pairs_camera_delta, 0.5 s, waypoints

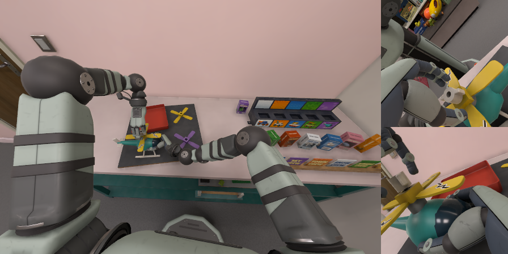R -197 75 619, -98 16 10, -6 -76 65, 66, tips 13 1 104, 18 78 106, 3 81 105, -11 76 102. L -216 21 556, 0 65 76, -5 -76 65, 49, tips 12 -8 104, 19 -70 105, 6 -70 105, -9 -33 55. Base. Head 8 49. Camera 591, 0 -65 -76

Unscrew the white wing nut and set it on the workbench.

R: position x=-1 y=+0 z=+0 rotation rx=-0.2 ry=+0.0 rz=-0.1 grip=-15 thumb thumb_x=+2 thumb_y=+30 thumb_z=-3 index index_x=-1 index_y=-17 index_z=+0 middle middle_x=+0 middle_y=-10 middle_z=+0 ring ring_x=+1 ring_y=-5 ring_z=+0 | L: position x=+0 y=+1 z=+1 rotation rx=-0.1 ry=-1.2 rz=-1.5 grip=-15 thumb thumb_x=+0 thumb_y=-10 thumb_z=+0 index index_x=+0 index_y=+8 index_z=+0 middle middle_x=+0 middle_y=+8 middle_z=+0 ring ring_x=+0 ring_y=+0 ring_z=+0 | base forward=+0 left=+0 turn_left=+0.0
